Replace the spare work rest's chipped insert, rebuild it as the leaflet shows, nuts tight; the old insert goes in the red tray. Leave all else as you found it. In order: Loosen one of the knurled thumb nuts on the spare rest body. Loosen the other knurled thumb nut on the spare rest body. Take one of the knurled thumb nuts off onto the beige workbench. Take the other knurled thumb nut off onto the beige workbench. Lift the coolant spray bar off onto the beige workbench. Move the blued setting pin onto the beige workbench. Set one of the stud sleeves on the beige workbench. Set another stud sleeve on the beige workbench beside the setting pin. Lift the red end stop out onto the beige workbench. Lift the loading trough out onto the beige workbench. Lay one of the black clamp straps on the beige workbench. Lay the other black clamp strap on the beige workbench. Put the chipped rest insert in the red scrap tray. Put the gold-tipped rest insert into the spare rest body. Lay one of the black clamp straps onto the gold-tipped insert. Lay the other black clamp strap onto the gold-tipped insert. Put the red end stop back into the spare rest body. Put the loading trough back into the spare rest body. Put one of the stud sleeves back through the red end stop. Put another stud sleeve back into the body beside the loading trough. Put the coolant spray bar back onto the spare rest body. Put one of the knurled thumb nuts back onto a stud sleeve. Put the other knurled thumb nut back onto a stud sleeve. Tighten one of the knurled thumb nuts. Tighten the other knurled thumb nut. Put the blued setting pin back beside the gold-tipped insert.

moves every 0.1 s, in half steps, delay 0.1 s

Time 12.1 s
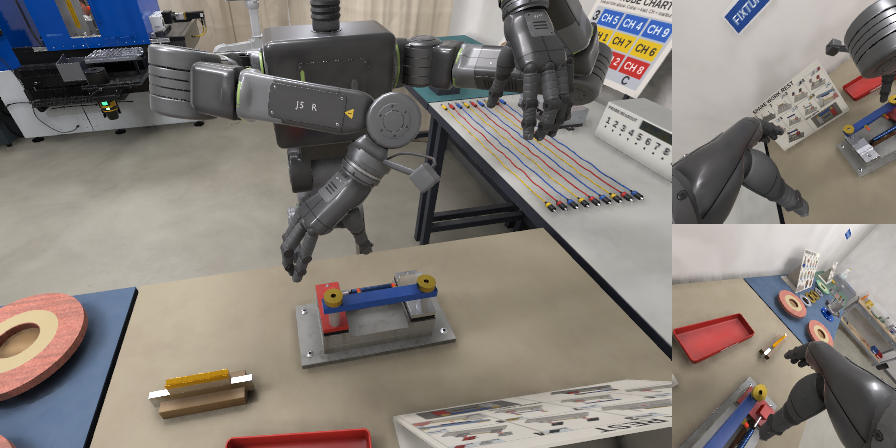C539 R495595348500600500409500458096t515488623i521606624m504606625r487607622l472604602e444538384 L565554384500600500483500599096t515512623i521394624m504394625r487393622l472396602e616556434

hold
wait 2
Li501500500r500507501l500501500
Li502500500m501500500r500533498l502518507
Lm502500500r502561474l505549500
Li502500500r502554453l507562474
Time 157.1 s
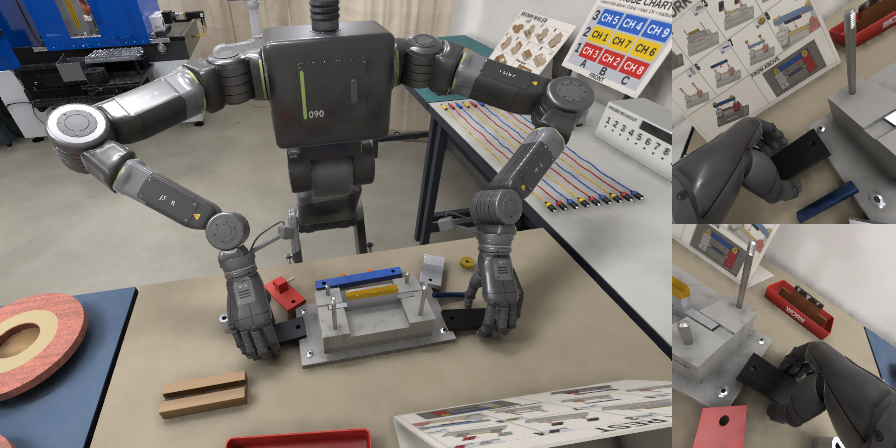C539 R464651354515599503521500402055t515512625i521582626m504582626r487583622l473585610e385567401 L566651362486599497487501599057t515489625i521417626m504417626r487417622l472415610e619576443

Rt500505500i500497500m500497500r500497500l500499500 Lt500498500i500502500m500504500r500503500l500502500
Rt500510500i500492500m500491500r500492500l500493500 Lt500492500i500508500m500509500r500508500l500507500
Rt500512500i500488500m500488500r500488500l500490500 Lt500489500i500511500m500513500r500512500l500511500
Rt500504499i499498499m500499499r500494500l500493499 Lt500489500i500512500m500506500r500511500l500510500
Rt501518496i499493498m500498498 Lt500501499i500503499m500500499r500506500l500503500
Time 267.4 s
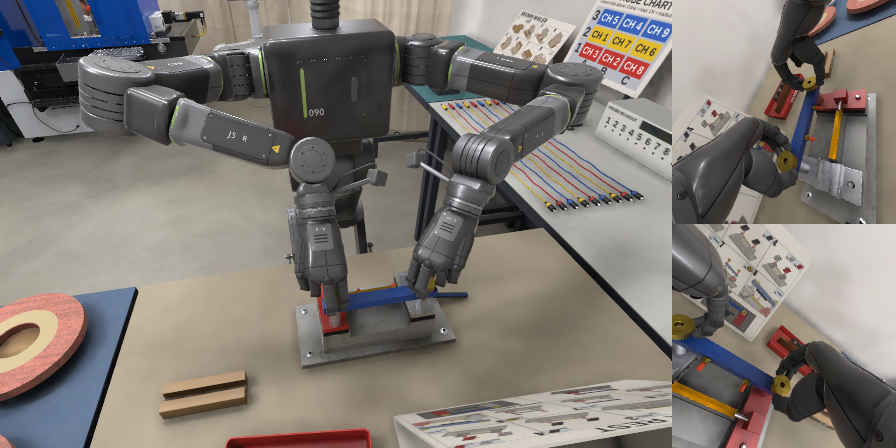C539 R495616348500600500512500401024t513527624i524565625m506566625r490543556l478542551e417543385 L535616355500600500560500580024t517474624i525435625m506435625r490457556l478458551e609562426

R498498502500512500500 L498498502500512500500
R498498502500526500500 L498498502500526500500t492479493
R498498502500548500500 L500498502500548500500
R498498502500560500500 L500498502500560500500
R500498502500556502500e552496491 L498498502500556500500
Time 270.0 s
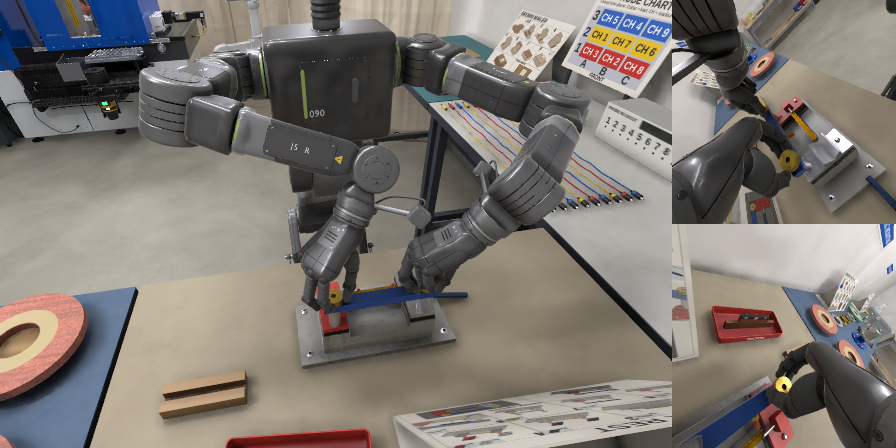C539 R495616347500600500429500430019t527531623i524563625m506567625r490543556l478542551e439545382 L535616354500600499600500502022t505471623i524432625m505437625r490457556l478458551e600568418

Rt498498500i499501499m500502500 Lt502501500i500498500m501499499
Rt498497500i499500499m500502500 Lt502501500i500497500m501498499
Rt493491501i500506500m500506500r500500503l500499503 Lt506507501i500493500m500491500r500501504l501502502
Rt490490501i500508500r500499504 Lt510509501i499495500m500490500l500501503
Rt490492501i500508501r500498507l501498506 Lt511508501r500502507l501502506
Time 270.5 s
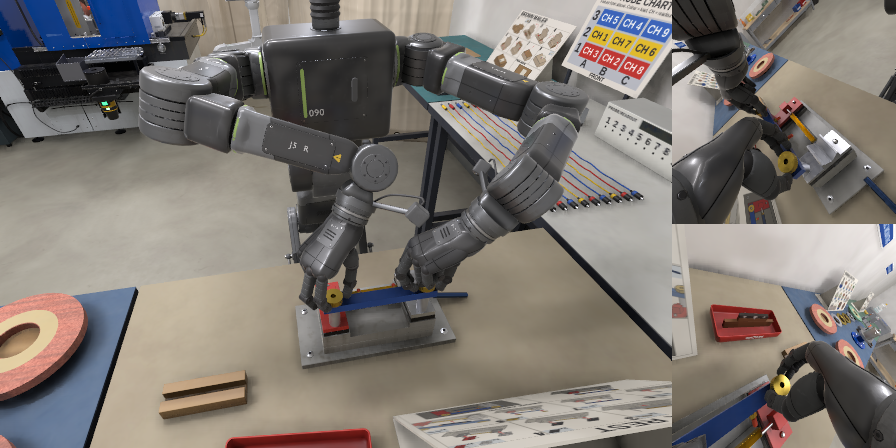C539 R495616348500600500429500430032t524524624i523569625m506572625r490542557l478541552e439546382 L535615355500600500600500501034t508477623i525427625m506430625r490458558l479459552e599568418

Rt494497500i500503500r500499504l501499503 L498500500500500500500t505503501m501498501r500501504l500501504
Rt497500500r500500504l500500503 Lt501499501
Rr500500502l500500502 Lt499498500r500500502l500500502
Rr500500502
Rr500500502 Lr500500502
Rl501500501 Lr500500502l500500501
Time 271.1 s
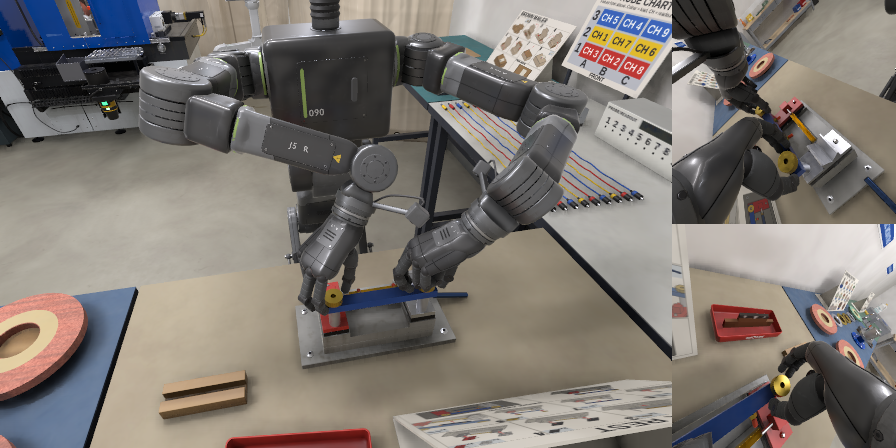C539 R495616348500600500429500430040t515519624i523574625m506574625r490541565l478540558e439546382 L535616355500600500600500501040t515480624i524425625m507425626r490459564l478460558e599568417

R498496502r500499501 L500494502
R492482501500494500500r500499501 L499482504500498500500
R481468503500484500500l500499501 L503466507500492500500t500498500i500503500m500503500l501501501
R450464505500454500500 L511452516504468501500t500496500i500505500m500506500
R417472508500424500500e359470526 L524448527506442501500t500496500i500505500
R397480510500408498500e325478546 L532466536508422501500t500496500i500505500m500504500
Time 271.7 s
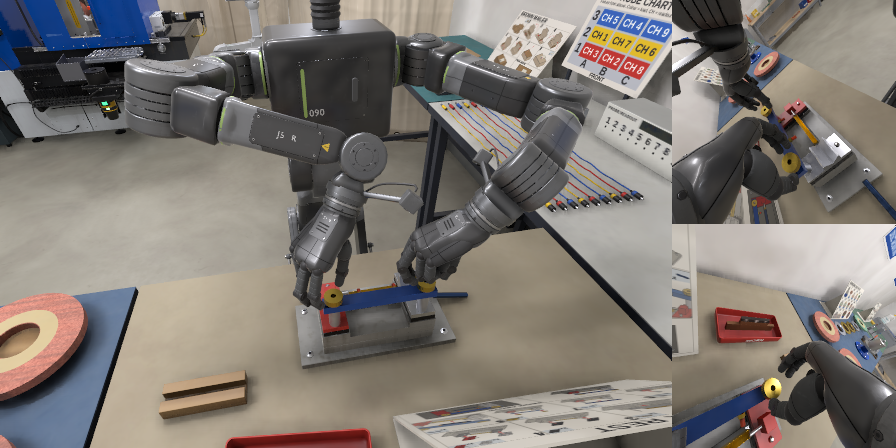C539 R491611348500600500440500420040t515519624i523574625m506574625r490540566l479539560e431542383 L536610356500600501599500510036t515479624i524428625m507428626r490459566l479461560e602566420

R392484511500402498500e313496568 L535490543509412504500t500501500i500501500m500501500
R394488512500400498500e320514588 L537506543509408506500t500495499i500503499m499504499r500500499l500500499
R399488510500404500500e342518600 L540508540509410508500t500499500i500501500m500501500r500501500l500499500
R411488509500414500500e377518596 L536508535506420509500t500496499i500502499m500503499r499500500
R424490507500426500500e410518584 L533510532505430509500t501489498i499506499m500505498r500500498l500499498
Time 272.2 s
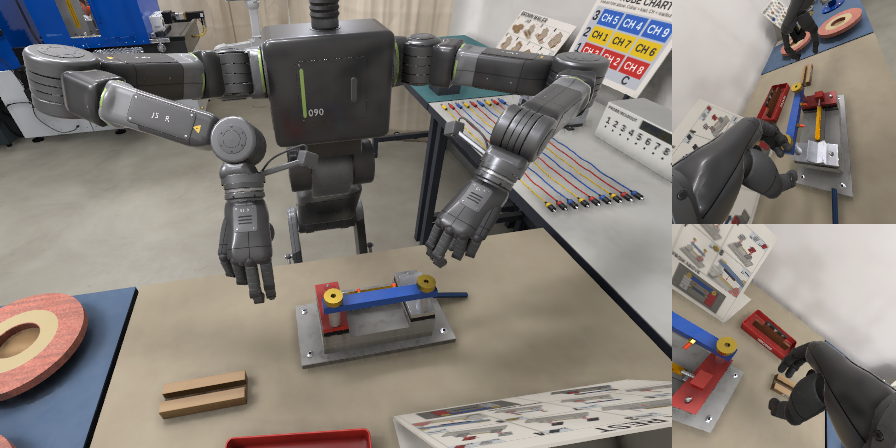C539 R465607351500600501519501402040t515519624i523574625m506574625r490540566l479539560e388541401 L545607366494600506567500575026t515474624i524433625m506434625r490460565l479461559e618559438

R430492504500432500500 L529512530503436507500t500500501i500499500m499500500r500500501l500501500
R432490504500434500500m501500500 L527518529503440507500t500496499i500502500m500501499r500500499l500500499
R432490504500436500500 L527528529503440507500t499505501i501497501m500496501r500500501l500500501
R436490505500436500500 L525534529503442507500l500500501
R432494506500432500500e480538523 L522552524501450504500r500500501
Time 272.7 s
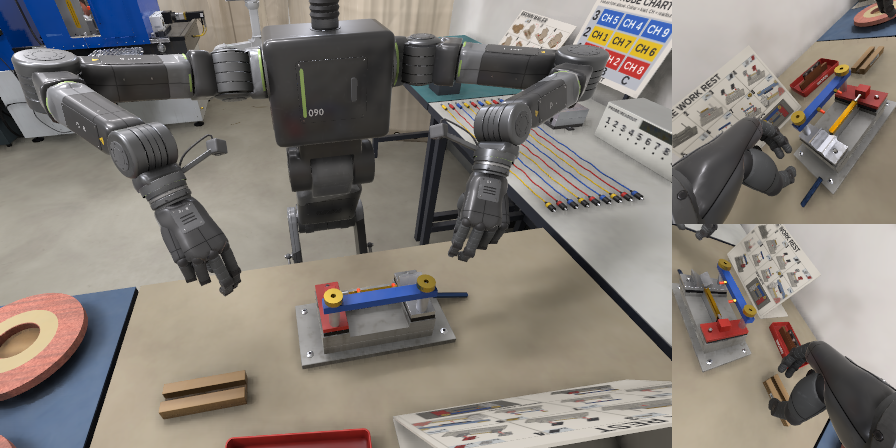C539 R447605352500600500571501430040t515519624i523574625m506574625r490540566l479539560e370547418 L552612373484599502516501599020t515470623i524435625m506435624r490460565l479461559e624560449

R426496507500428500500e485540516 L519576520499458504500i500499500
R428502507500430500500e493534505 L515596517499468504500
R452516506500450500500 L508606510500482502500
R477524504500472500500 L503602505e492540490
R493518503500488500500 L502578500
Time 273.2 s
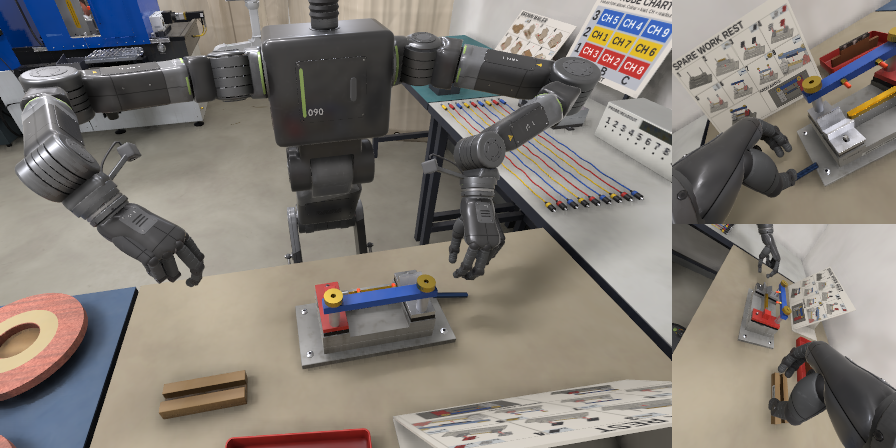C539 R430606353500600500597500477040t515519624i523574625m507574625r490540566l479539560e367555422 L556632377481598496484500599026t515473624i524433625m506433625r490460566l478461560e624569451

L504548501
L502520502
hold
hold
hold
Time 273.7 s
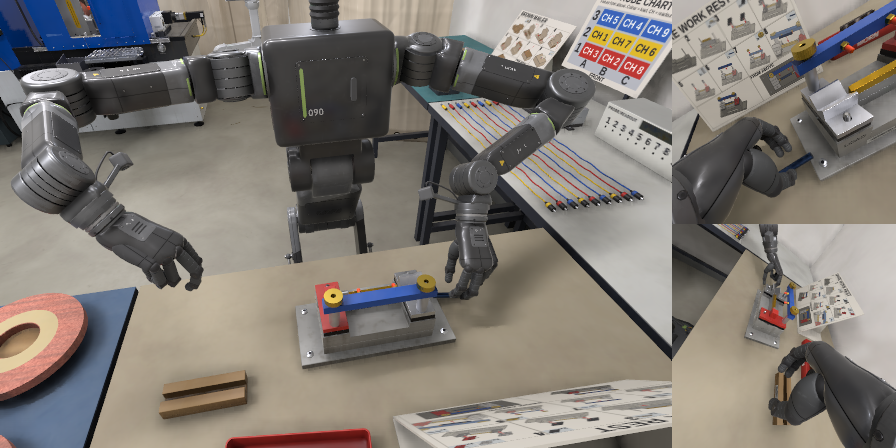C539 R429609353500600500598500482040t515519624i523574625m507574625r490540566l479539560e367556421 L557643377481598497483500599026t515473624i524433625m506433625r490460566l478461560e623574450

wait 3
R504498503
hold
hold
R502498500
hold
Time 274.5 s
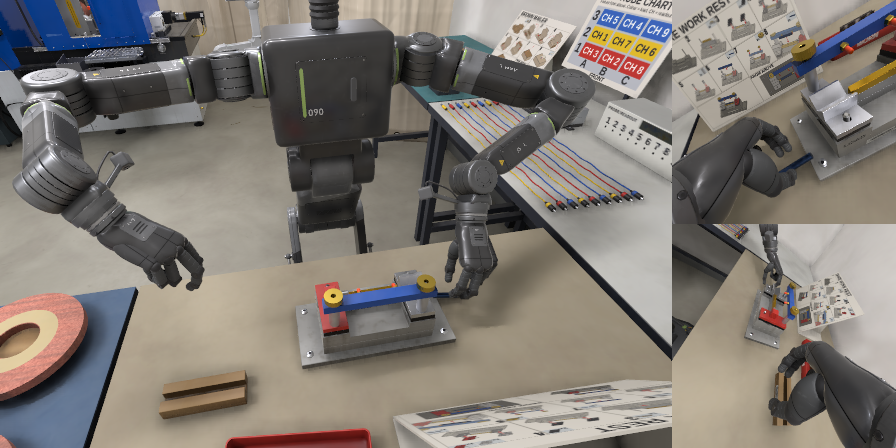C539 R430609353500600500598500482040t515519624i523574625m507574625r490540566l479539560e368556421 L557643377481598496483500599026t515473624i524433625m506433625r490460566l478461560e623574450

hold
L502506500t500498500i500501500m500501500
L502516500t500500501i499500500m500500501
L502524500502498502500t500498500i500501500m500501500
L502526502t500501500
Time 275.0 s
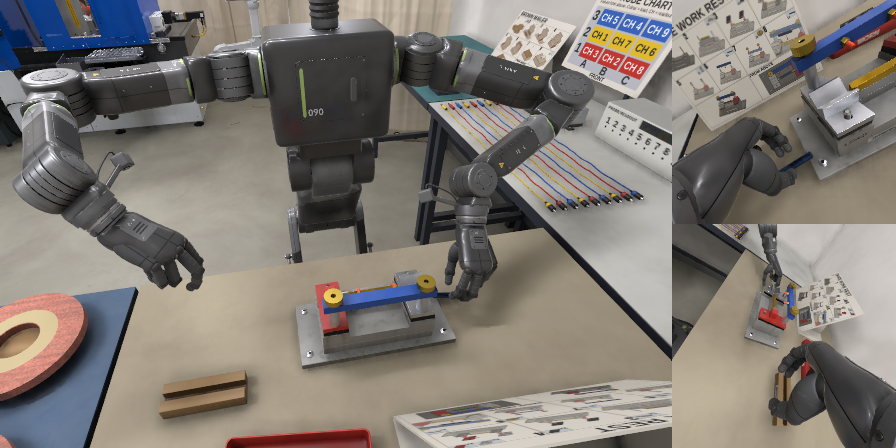C539 R430609353500600500598500482040t515519624i523574625m507574625r490540566l479539560e368556421 L557645377481598497483500599025t515473625i523433625m506433625r490460566l478461560e622575449

L502524502500500500500t500500499m500501500
L500520502t500501500
L500512502
hold
Lt500499500
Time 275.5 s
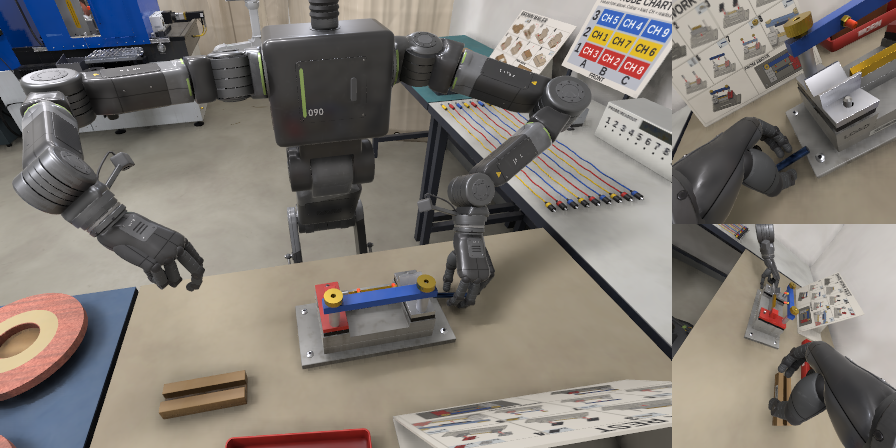C539 R430609353500600500598500482040t515519624i523574625m507574625r490540566l479539560e368556421 L557651377481598497483500599024t515473624i524434625m506434625r490460566l478461560e622578449

Lm500501500
Lt500495500i500504500m500505500
Lm500505500
Lt500496500i500504500m500505500
Lt500496500i500505500m500505500
Lt500496500m500505500
Lt500496500i500505500m500506500
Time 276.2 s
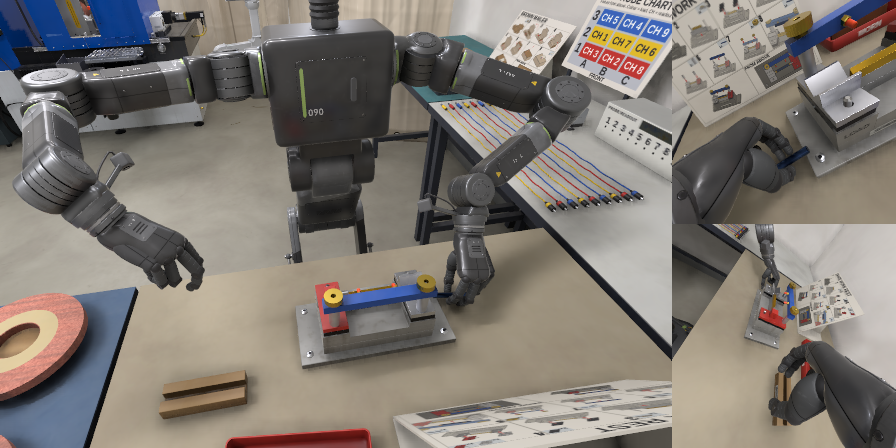C539 R430609353500600500598500482040t515519624i523574625m507574625r490540566l479539560e368556421 L557651377481598497483500599013t515467624i524439625m506440626r490460566l478461560e622578449

Lt500501500i500505500m500501499
Lt500499500i500502500m500502499
Lt500493498i499501499m500503498l500500499
Lt501487496i499502498m500505498r500500497l501500497
Lt501485495i499504498m500506497
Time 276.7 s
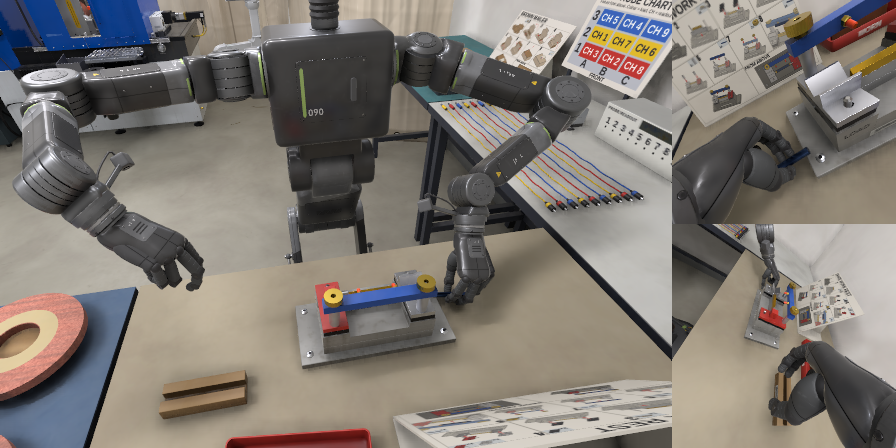C539 R430609353500600500598500482040t515519624i523574625m507574625r490540566l479539560e368556421 L557651377481598497483500599009t515467625i524443626m506443626r490460566l478461560e622578449

Lt501487496r500500497l501499497
Li499506498m499507497r500500497l501499497
Lr500500497
Lr500500497l500500498
hold
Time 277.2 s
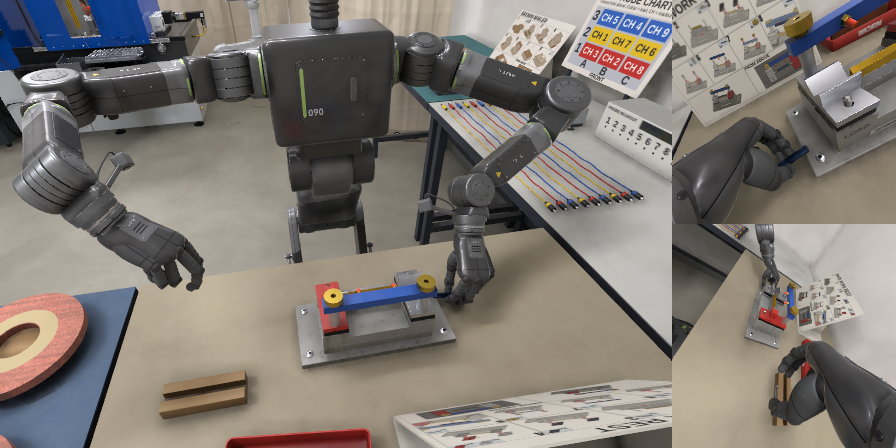C539 R430609353500600500598500482040t515519624i523574625m507574625r490540566l479539560e368556421 L557651377481598497483500599008t515465624i524442625m506443625r490460561l479460555e622578449

Lr500499497l500500498
hold
L502490500
L502480500r499499499l500499499
L502464502
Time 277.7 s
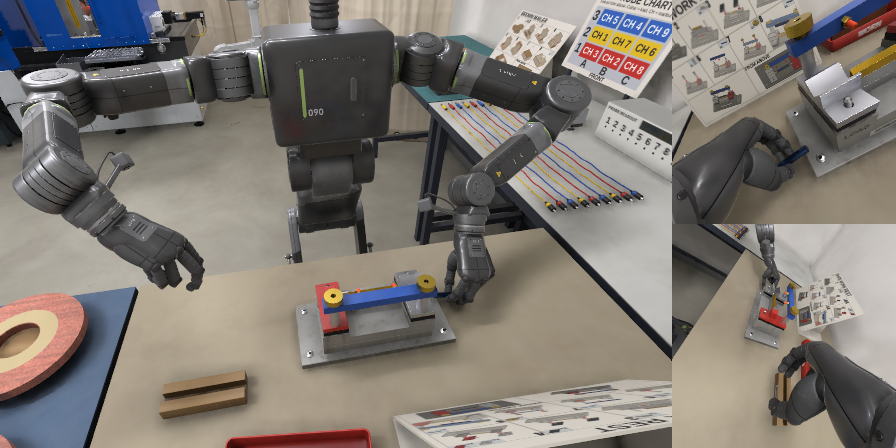C539 R430609353500600500598500482040t515519624i523574625m507574625r490540566l479539560e368556421 L557650377481598497483500599008t515465624i524442625m506443625r490459558l479460552e622578449

L500446502
L496422501498500500500r500499499l500499499e506464501
L486406500496500497500e503458492
L468404498493500495500e494466477
L448412495489500492500e481478456
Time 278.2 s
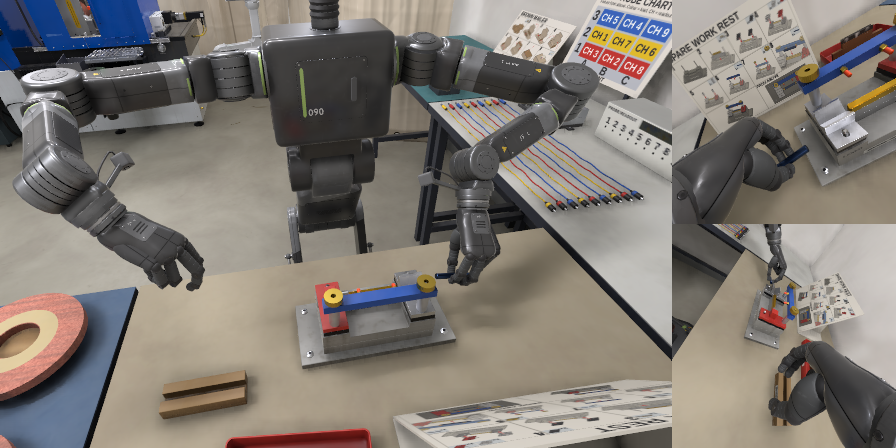C539 R430609353500600500598500482040t515519624i523574625m507574625r490540566l479539560e368556421 L555633377482598495483502598007t515465624i524442625m506443625r490458556l478458551e623571449

L424428491484500487500e466492429
L411446488478498484500e447502407
L403460487476498484500e429506396
L399468486476498484500e413508393
L397472488475496483500e395506392
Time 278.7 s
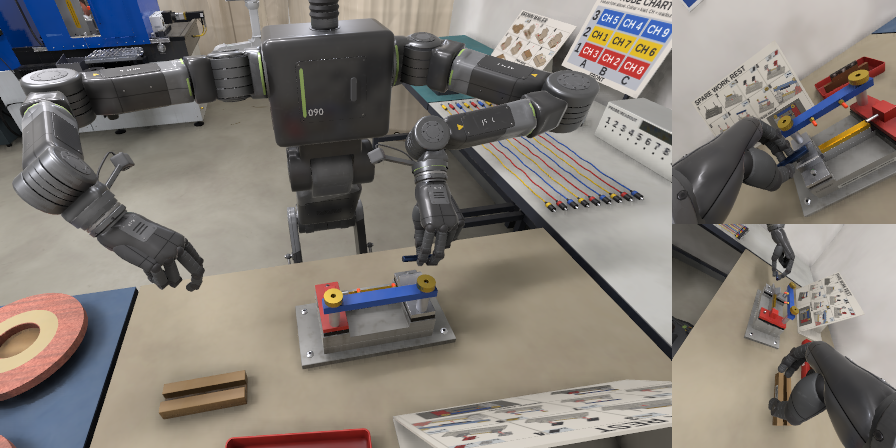C539 R430609353500600500598500482040t515519624i523574625m507574625r490540566l479539560e368556421 L535618373494597478483520596007t515465624i524442625m506443625r490458556l478458551e613569431

L400482488476496484500
L410506490478496484500
L428532493482498489500
L458542499489498494500
L486536501494500497500e471522491
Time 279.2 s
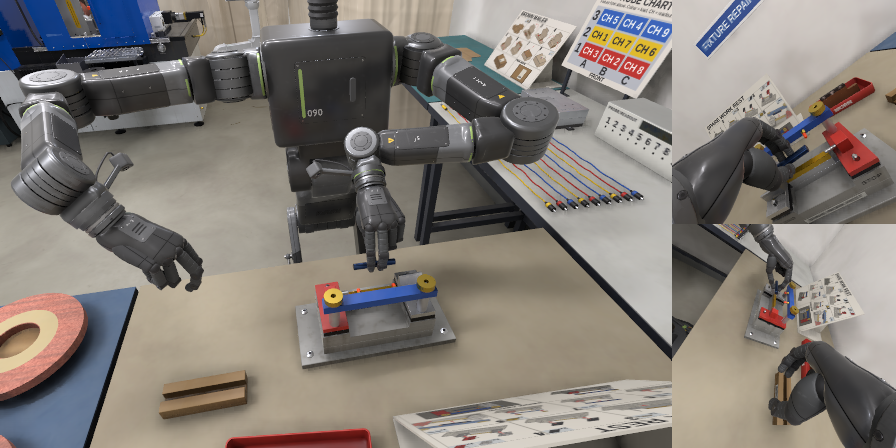C539 R429609353500600500598500482040t515519624i523574625m507574625r490540566l479539560e368556421 L513619369506592461484539591007t515465624i524442625m506443625r490458556l478458551e586574410

L500520502498500500500e490510498
Le496500499
hold
hold
L501506494500502498500
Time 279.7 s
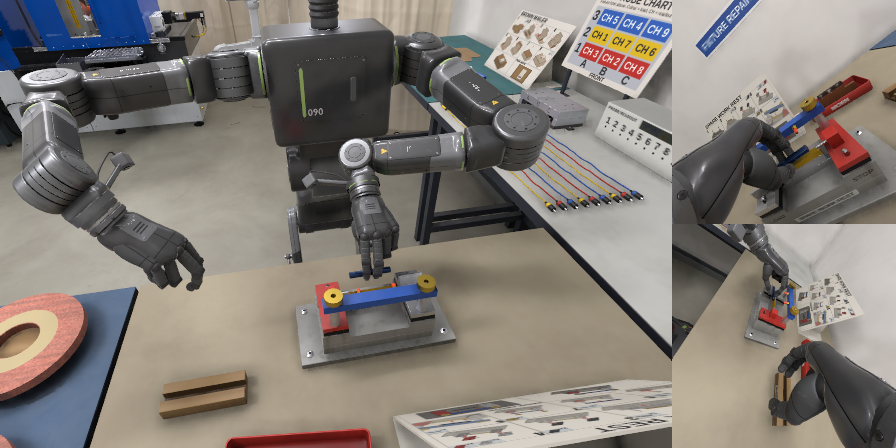C539 R430609353500600500598500482040t515519624i523574625m507574625r490540566l479539560e368556421 L512623369507591460484541590007t515465624i524442625m506443625r490458556l478458551e583576409

L504512489501504496500
L507516485501504496500
L507516485500504498500
L504516489t500489496m500506498r500499499
L503512492
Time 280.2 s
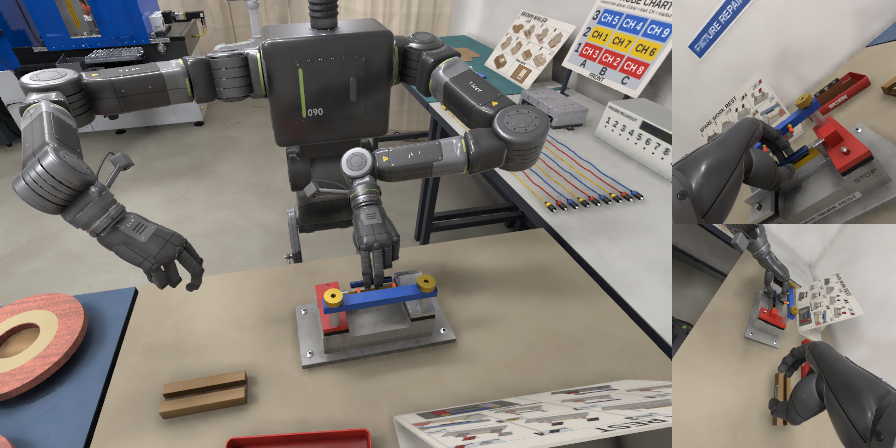C539 R430609353500600500598500482040t515519624i523574625m507574625r490540566l479539560e368556421 L512627366508591460488540591007t515465624i524442625m506443625r490458556l478458551e583577409

L501510494
L503508496
L502504498
hold
hold
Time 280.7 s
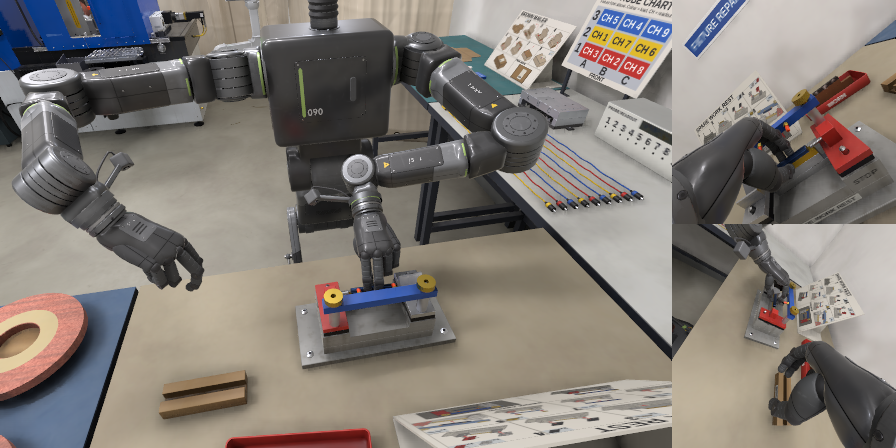C539 R430609353500600500598500482040t515519624i523574625m507574625r490540566l479539560e368556421 L512629364508591460488540591007t515465624i524443625m506443626r490457556l478458551e584578410

hold
Lt500494499i499503500m500503499
Lt500499500i500500501m500501500
Lt500501500i500499500m500499500
Lt500501500i500498499m500498500
Lt500502499i500498499m500498499
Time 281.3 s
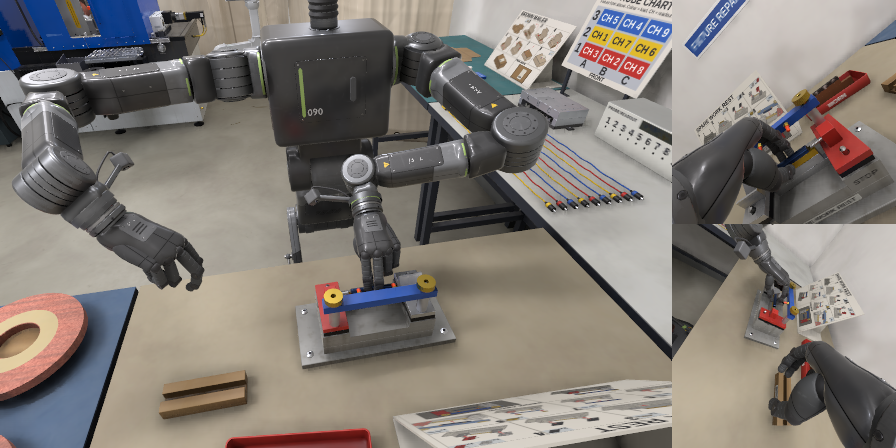C539 R430609353500600500598500482040t515519624i523574625m507574625r490540566l479539560e368556421 L513629364508591460488540591010t515467624i524442626m507442626r490457556l478458551e584578410

Lt500503500i500497500m500497500
Lt500504500i500496500m500496500
Li500497500
L502498502t500501500i500498500m500496500r500501502l500501501
Li500499500r500502506l501502505
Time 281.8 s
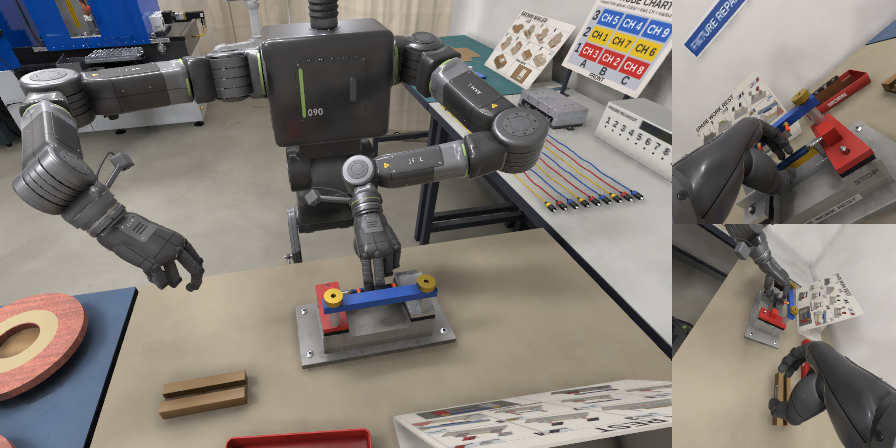C539 R430609353500600500598500482040t515519624i523574625m507574625r490540566l479539560e368556421 L513629364508591460488540591019t515471624i524437625m507438626r490457556l478458551e584578410

Lm500499499r500501504l500502504
Li500499500r500501507l501502504
Ll500501504
Lr500501505l501500504
Lr500500502
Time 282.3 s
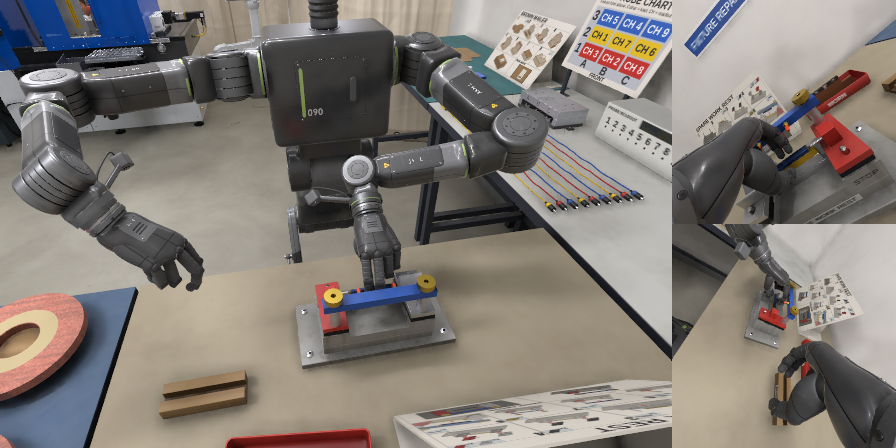C539 R430609353500600500598500482040t515519624i523574625m507574625r490540566l479539560e368556421 L513629364508591460488540591020t515471624i524436625m507436625r490460564l479461557e584578410

L502496502
L501488506
L500474512
L498460522e497478493
L498448534500502498500e501468492
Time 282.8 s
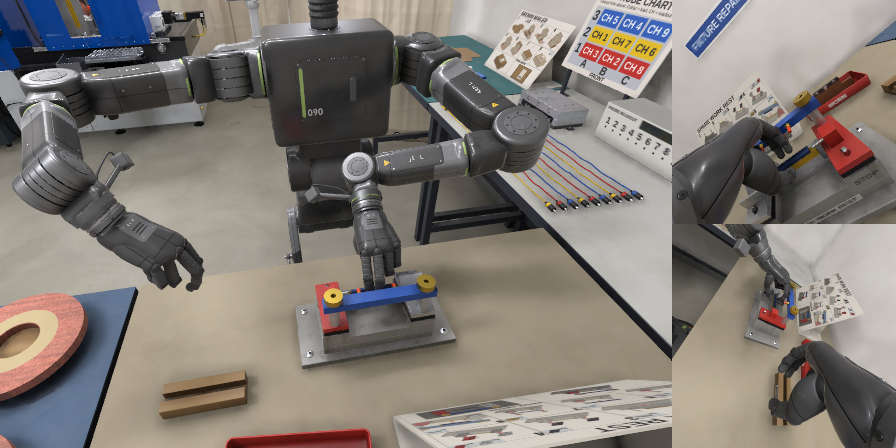C539 R430609353500600500598500482040t515519624i523574625m507574625r490540566l479539560e368556421 L513627365508591460488540591020t515471624i524436625m507436625r490460566l479461559e584578409

L512436547502508498500
L533430553504516501500t500503500i500496500m500496500
L571444547510530502500t500509500i500491500m500491500
L601462536512542502500t500512500i500488500m500488500e652444618
L619476529514548500500e660442660
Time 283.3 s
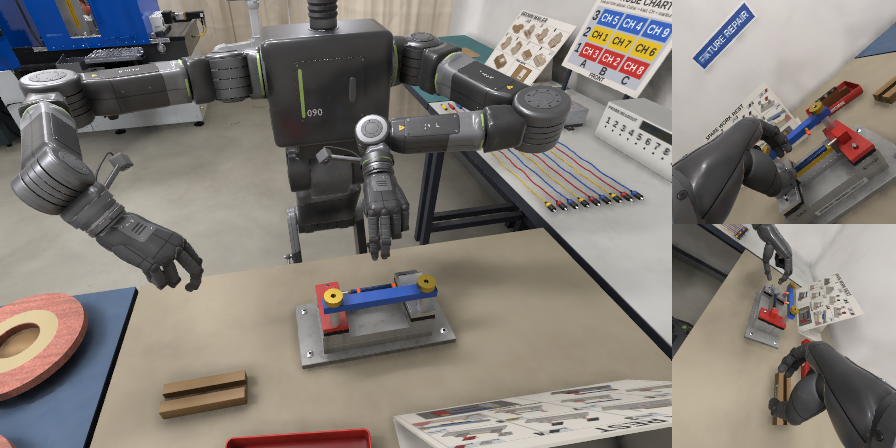C539 R429609353500600500598500482040t515519624i523574625m507574625r490540566l479539560e368556421 L518613375504593463498537593028t515474624i524432625m507432625r490460566l479461559e596568415

L623480528516550501500e638446685
L614482524516548499500
L602482522512544500500
L592482518510540500500e538470629
L585484515510536500500
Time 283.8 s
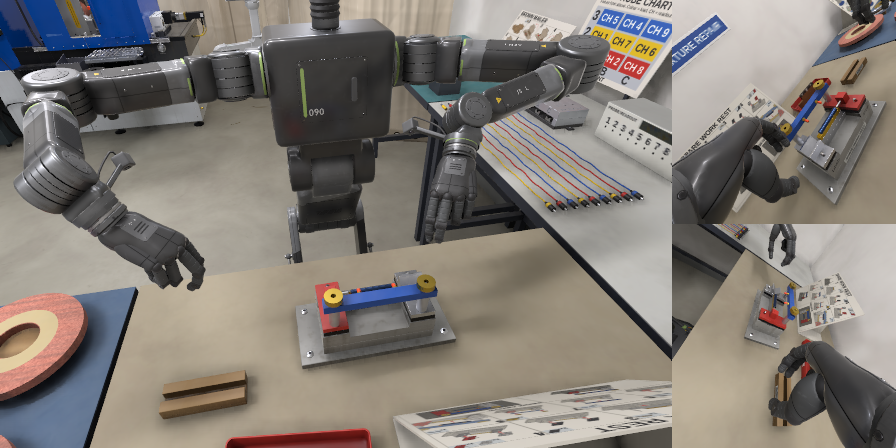C539 R430609353500600500598500482040t515519624i523574625m507574625r490540566l479539560e368556421 L546608382492597476537525590045t515483624i524423625m507423625r490460566l479461559e626556456

L583484513509534497500
L573488511509530497500
L557490510507526497500
L537492509504518499500
L515496505
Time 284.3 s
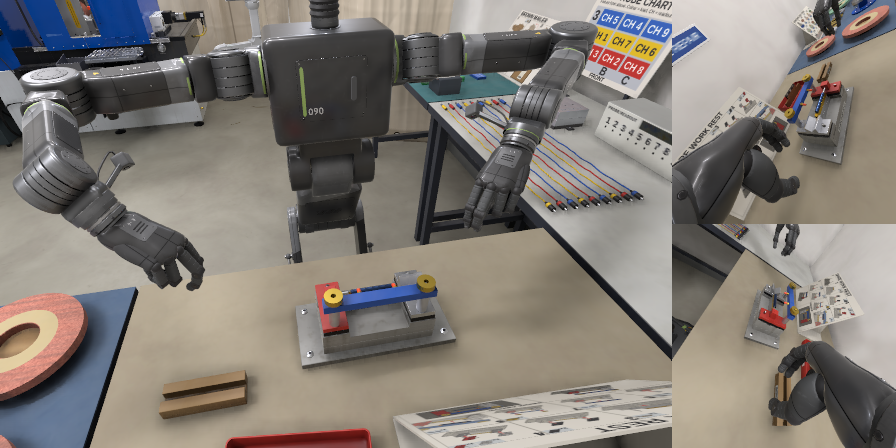C539 R430609353500600500598500482040t515519624i523574625m507574625r490540566l479539560e368556421 L566605385489598485560518578046t515483624i524423625m507423625r490460566l479461559e630554474

hold
hold
hold
hold
hold
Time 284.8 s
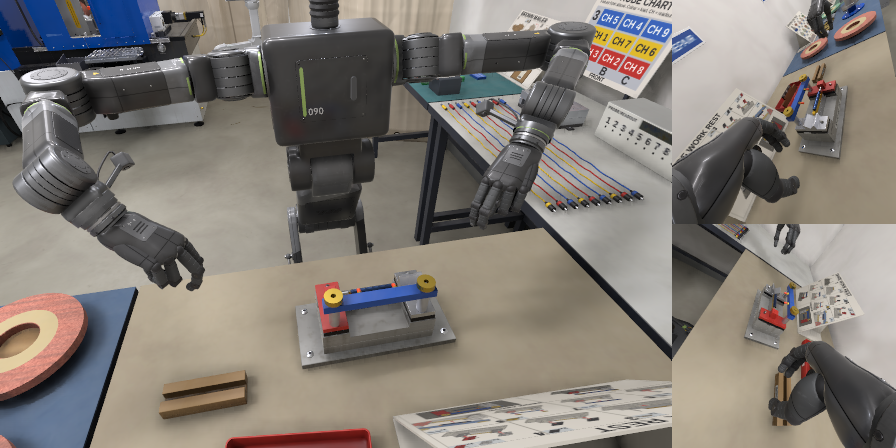C539 R430609353500600500598500482040t515519624i523574625m507574625r490540566l479539560e368556421 L568605386488598487563518576046t515483624i524423625m507423625r490460566l479461559e630555475

hold
hold
R500498502
hold
hold
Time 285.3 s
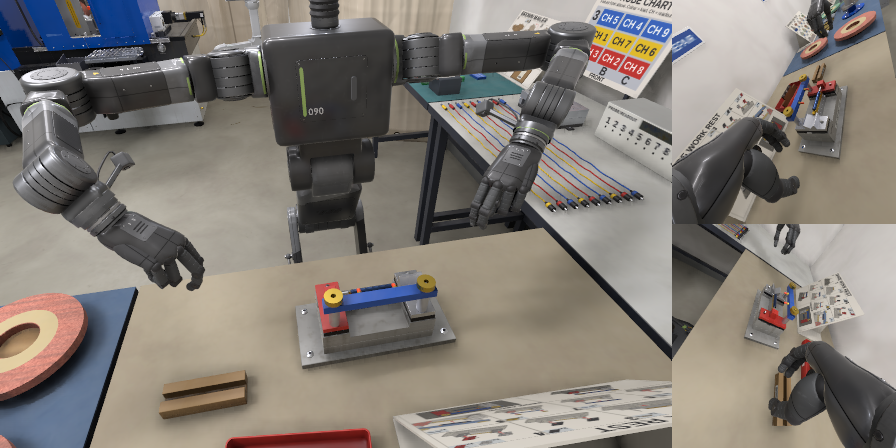C539 R430609353500600500598500482040t515519624i523574625m507574625r490540566l479539560e368556421 L567605386488598487563518576046t515483624i524423625m507423625r490460566l479461559e630555475

hold
hold
hold
hold
hold
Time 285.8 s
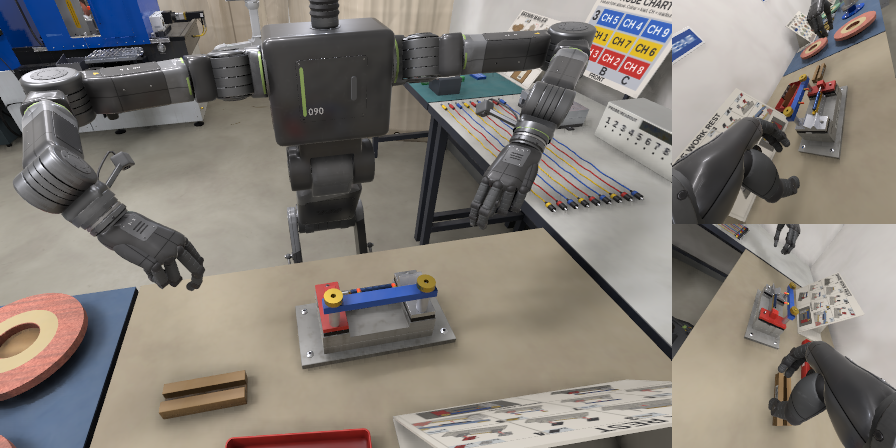C539 R430609353500600500598500482040t515519624i523574625m507574625r490540566l479539560e368556421 L567605386488598487563518576046t515483624i524423625m507423625r490460566l479461559e630555475

done
